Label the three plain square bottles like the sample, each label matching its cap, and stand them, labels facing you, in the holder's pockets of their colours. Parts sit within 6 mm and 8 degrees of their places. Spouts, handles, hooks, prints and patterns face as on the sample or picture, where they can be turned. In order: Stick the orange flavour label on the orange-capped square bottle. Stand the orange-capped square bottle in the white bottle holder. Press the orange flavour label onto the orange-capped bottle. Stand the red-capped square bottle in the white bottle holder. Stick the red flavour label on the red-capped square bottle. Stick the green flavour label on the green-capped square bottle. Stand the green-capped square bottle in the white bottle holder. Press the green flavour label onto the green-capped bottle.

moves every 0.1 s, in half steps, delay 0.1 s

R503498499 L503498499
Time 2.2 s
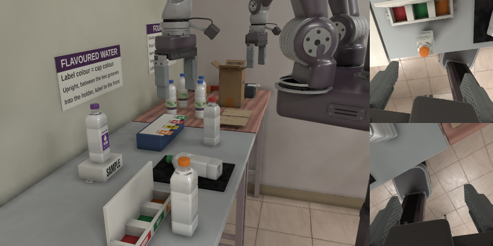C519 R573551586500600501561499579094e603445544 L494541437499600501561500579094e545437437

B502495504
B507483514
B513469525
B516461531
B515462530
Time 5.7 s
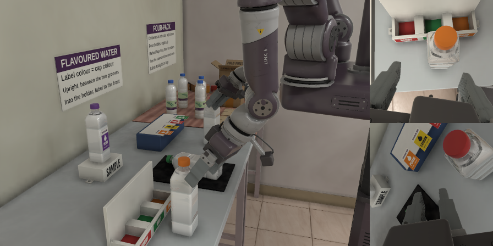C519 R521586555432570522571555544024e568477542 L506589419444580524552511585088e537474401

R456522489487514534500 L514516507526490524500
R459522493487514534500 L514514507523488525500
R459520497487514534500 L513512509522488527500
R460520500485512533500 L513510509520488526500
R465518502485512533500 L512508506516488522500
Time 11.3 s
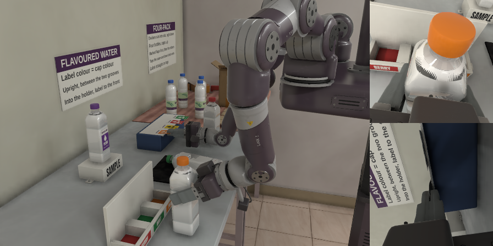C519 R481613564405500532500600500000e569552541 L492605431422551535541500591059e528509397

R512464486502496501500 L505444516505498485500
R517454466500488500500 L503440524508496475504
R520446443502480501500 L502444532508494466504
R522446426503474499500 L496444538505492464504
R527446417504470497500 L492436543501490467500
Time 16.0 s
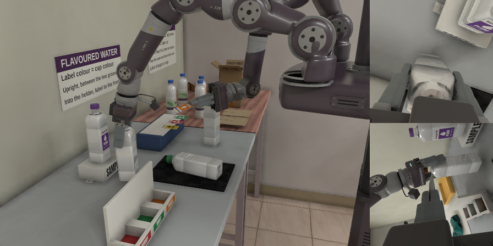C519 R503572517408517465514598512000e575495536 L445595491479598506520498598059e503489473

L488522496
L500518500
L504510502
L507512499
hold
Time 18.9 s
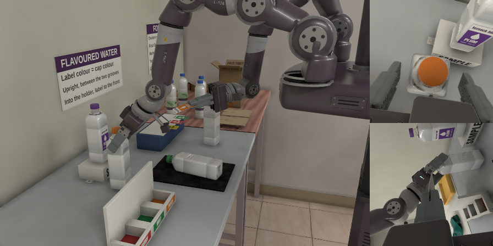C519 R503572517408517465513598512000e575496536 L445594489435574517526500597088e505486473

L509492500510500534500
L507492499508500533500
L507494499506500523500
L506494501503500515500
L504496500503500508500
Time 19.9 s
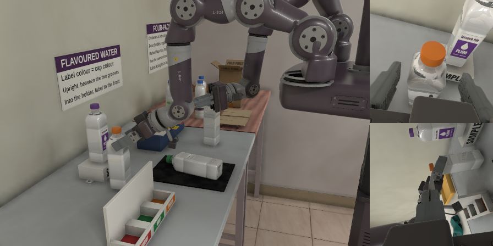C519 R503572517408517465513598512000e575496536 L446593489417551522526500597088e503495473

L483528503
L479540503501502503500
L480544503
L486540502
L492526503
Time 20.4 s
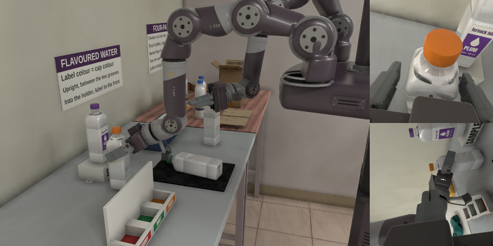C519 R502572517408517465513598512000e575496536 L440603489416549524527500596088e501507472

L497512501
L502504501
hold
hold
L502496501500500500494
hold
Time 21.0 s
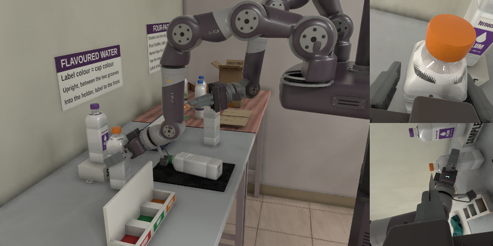C519 R503572517408517465513598512000e575496536 L440605490416549524527500596088e501509472

hold
L504498500500500500494
hold
L503498499500500500494
hold
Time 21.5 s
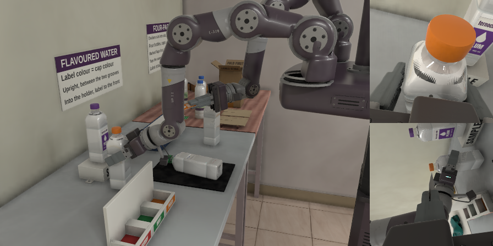C519 R503572517408517465513598512000e575496536 L440605490416550524527500596070e501509472

L502498501500500500494
hold
L504496502500500500494
hold
L502496501500500500494
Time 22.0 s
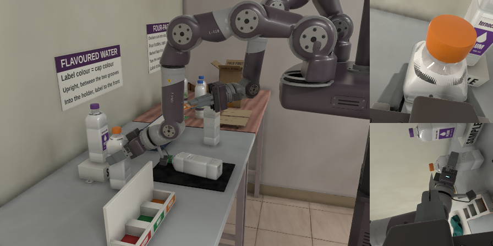C519 R503572517408517465513598512000e575496536 L440605490417550524527500596060e501509472

hold
L502496501500500500494
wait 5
L503494499
hold
hold
hold
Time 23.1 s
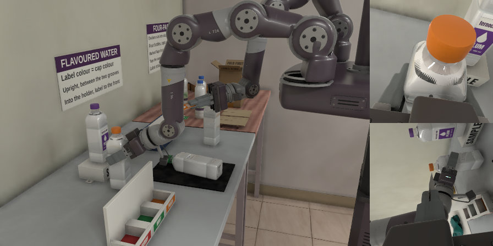C519 R502572517408517465513598512000e575496536 L440605490417550524527500596059e501509472

R500504504499504502500 L504486502
R494514508501512503500 L505478503500500500500
R486522513502520505500 L506468505501500494500
R483528516503528508500 L511460510502498487500
R484528519503532508500 L513462518504496479500
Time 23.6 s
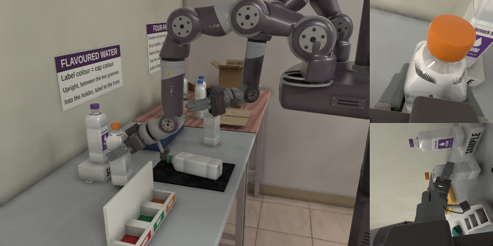C519 R499577519403513479511599511000e573503532 L441600491420555523526498596059e502501473

R486524518504534509500 L519470525505496473500
R485518517504534509500 L522472531505494469500
R482510513503528508500 L523472534503494468500
R471498508500518504500 L522470540501494467500
R464488504499510502500 L524470546501492467500
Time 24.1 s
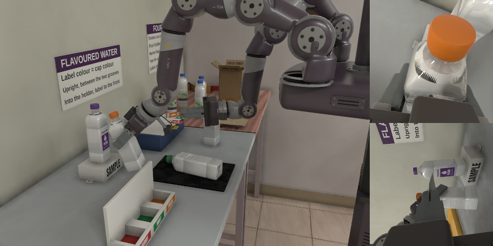C519 R492581523400506504507599511000e571512524 L446594499439576521519488597059e507486478

R471488503 L524472555501492467500
R483488503500502500500 L524474559500494469500
R493492501 L524482555501496476500
L523492548500498482500
L520496540498498486500
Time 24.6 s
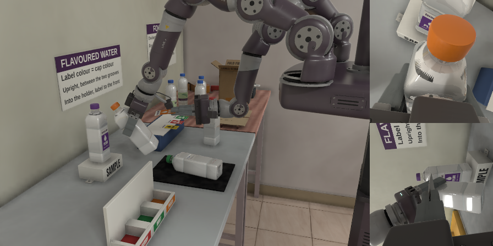C519 R487579523400506507507599510000e569511524 L452590513460590519510483598059e511481485

L521496538497498485500
L535498545494498481500
L552502551492500476500
L551500542493500478500
L537496524496500487500
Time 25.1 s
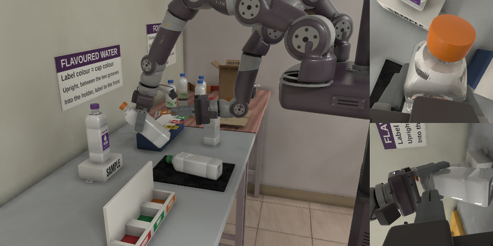C519 R487579523400506507507599510000e569511523 L461591525477597513506488599059e513484493

L522494509
L511494501499502497500
hold
hold
hold
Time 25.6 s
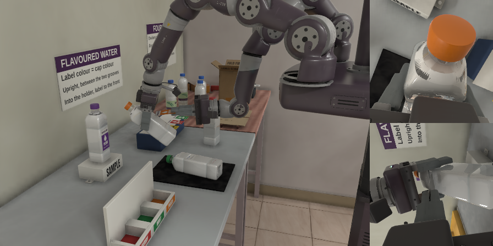C519 R487579523400506507507599511000e569511523 L464592526480597512507489599059e514484494

hold
R506496501
L504494500
hold
R504498500
L504494500
hold
R503498499
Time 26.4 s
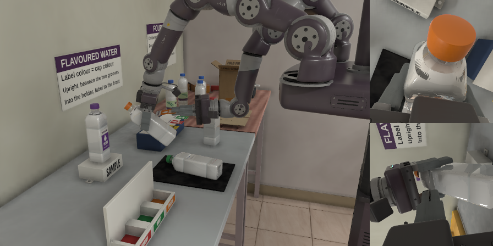C519 R487579523400506507507599511000e570511523 L464592526480597512507489599059e514484494

R495498497
R488502496499500497500
R484512496498500490500
R481520497497500483500
R486526502497500479500
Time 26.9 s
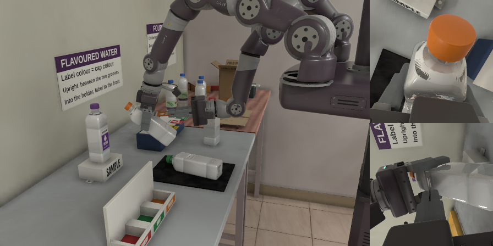C519 R483582522401513507514599509000e568511523 L464592526480597512507489599059e514484494

R492526503498502481500
R495522504499502488500
R496516503
R499510502
R502506501
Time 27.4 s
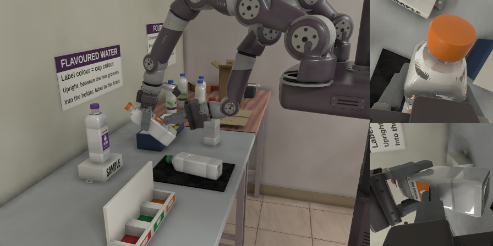C519 R480588523403522508523597509000e566512523 L464592526480597512507489599059e514484494

hold
R504500500499500497507
hold
R506498501500500500500
hold
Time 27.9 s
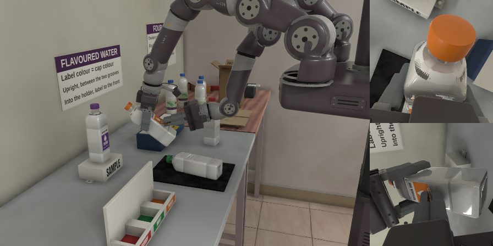C519 R480589523403523508524597508005e566513524 L464592526480597512507489599059e514484494

hold
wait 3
R502496501500500500510
hold
hold
R504498500
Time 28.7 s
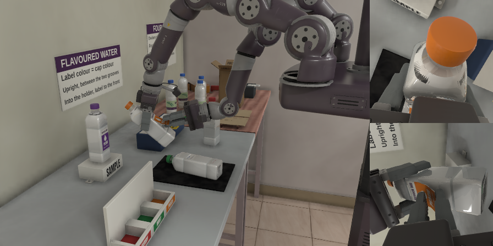C519 R480589523403524508524597508015e566512524 L464592526480597512507489599059e514484494

hold
hold
R518508500501500507500
R533520501500500513500
R540524500500500518500
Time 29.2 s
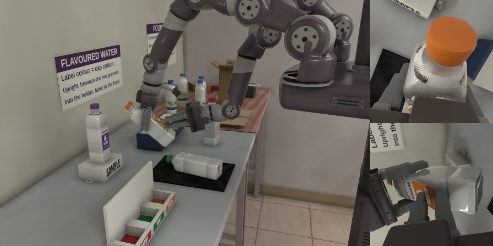C519 R483591523402519508519598508015e567516523 L464592526480597512507489599059e514484494

R539518502502498519494
R531494500503498521500
R513468497502498523500
R484452496502498523500
R454442497501498521500
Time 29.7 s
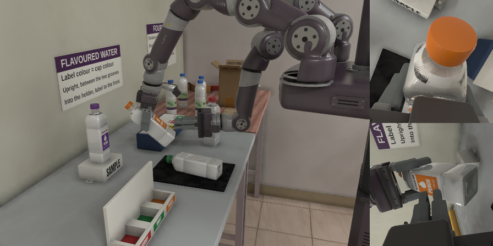C519 R487588523400499506499600510008e569524523 L464592526480597512507489599059e514484494

R439448500502498519500
R436458501500498518500
R450478501499498511500
R470498502501500503500
R490506502
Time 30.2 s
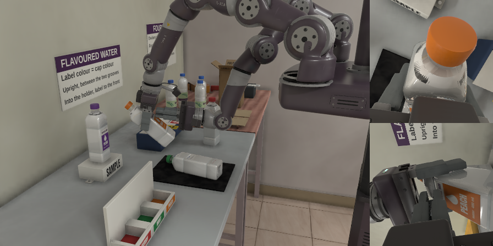C519 R472580523401487505487599511008e564528525 L464592526480597512507489599059e514484494

R506510501500500500500
R521520502
R535530502
R544536502
R548534502
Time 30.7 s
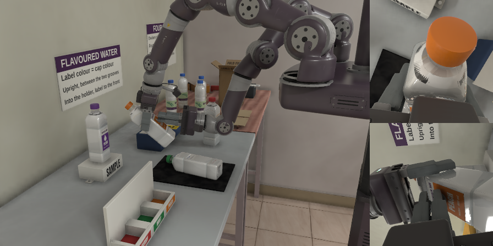C519 R477586523401486505487599511008e566532525 L464592526480597512507489599059e514484494

R554518500
R560498497
R556488495
R549488496
R530490499
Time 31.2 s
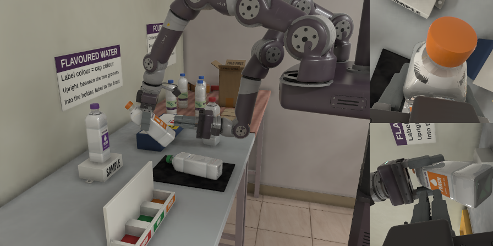C519 R491587522401487505488599510008e570529523 L464592526480597512507489599059e514484494

hold
hold
hold
hold
hold
R516500504 L509492487503502504500
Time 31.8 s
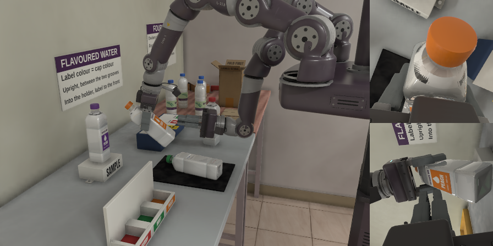C519 R492587522401487505487599510008e570528523 L464592526480597512507489599059e514484494

R526500511 L514492469504506509500
R532486534499502497500 L525488443503512515500
R535472558496502495516 L536486422503516521500
R533458575494502495500 L545484413503518524500
R529448589495504493500 L550484411505518525500
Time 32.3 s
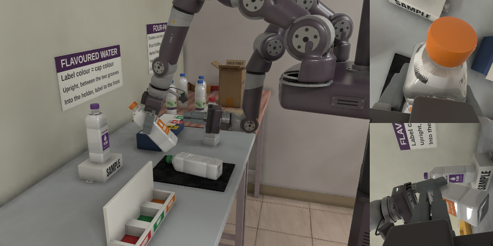C519 R499583532401490506490599508024e572520531 L469591511467592518519488597059e515474485

R525444596495504493500 L550486411508514524500
R525446596496504495500e507434573 L545488408511510522500e496494464
R525448596496504495500 L535492405511506522500e484516418
R524448598494504495500 L523496402512504524500e480532402
R527450597494502495500 L514500402508500529500e479544400
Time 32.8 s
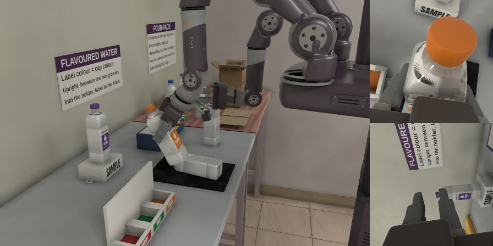C519 R506569558400497509497600503024e577501551 L479589485448580531532485593059e512475463

R525450596496502495500 L504498403503496533500
R525454600496504495500 L495502412498494535500
R525456600495504497500 L490506423494494533500
R524460598495502497500 L488512440495496527500
R521464591495502497500 L489518461494498520500
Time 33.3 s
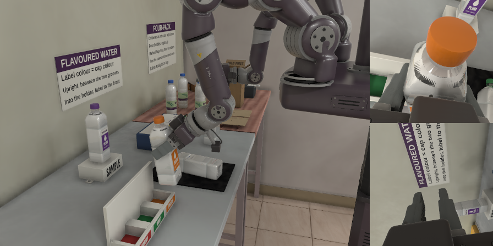C519 R512557585401502511502600498024e588489567 L478591460425559529533496594059e509491438

R516472569496502498500 L491518482496498512500
R511482544498502499500 L496514495
R507490522
hold
L504496500
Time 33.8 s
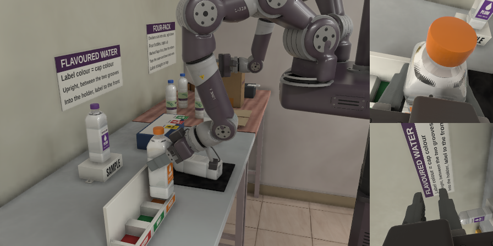C519 R515552598401504512504600496024e591486572 L476595457421554527532500595059e508497436

hold
hold
hold
L502494501
hold
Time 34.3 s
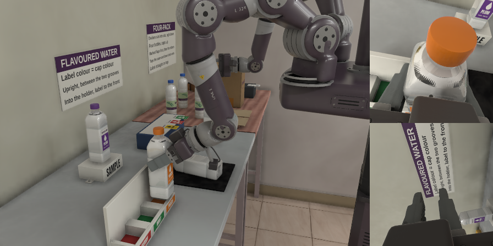C519 R515552598401504512504600496024e591486572 L476595457421554527532500595059e508497436

hold
hold
L499496502
L495498504
L492504507497502501500
L490510506
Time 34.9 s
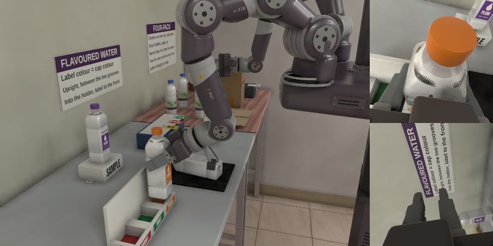C519 R515552598401504512504600496024e591486572 L474596457421555527533500594059e507498438

L494516504
L499522502
L504524502
L504524500
L505514498
